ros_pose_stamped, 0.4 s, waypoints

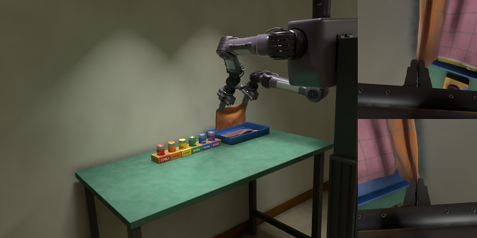R 684 -167 1006, 54 -1 -84, 84 0 54, 2. L 684 23 1005, 54 0 -84, -84 0 -54, 2. Base. Camera -789 1275 1412, 82 -53 -23, -55 -83 -6
right_pose: {position: {x: 0.6844, y: -0.1665, z: 1.0056}, orientation: {x: 0.680, y: 0.678, z: 0.194, w: 0.201}}
right_gripper: {position: 0.0022}
left_pose: {position: {x: 0.6841, y: 0.0230, z: 1.0054}, orientation: {x: -0.679, y: 0.679, z: -0.196, w: 0.199}}
left_gripper: {position: 0.0022}
base: {forward: 0.0000, left: 0.0000, turn_left: 0.000}

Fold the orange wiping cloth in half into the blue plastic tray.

right_pose: {position: {x: 0.7185, y: -0.1692, z: 0.9992}, orientation: {x: 0.675, y: 0.674, z: 0.210, w: 0.215}}
right_gripper: {position: 0.0000}
left_pose: {position: {x: 0.7188, y: 0.0206, z: 0.9987}, orientation: {x: -0.675, y: 0.674, z: -0.213, w: 0.213}}
left_gripper: {position: 0.0015}
base: {forward: -0.0002, left: -0.0003, turn_left: 0.000}
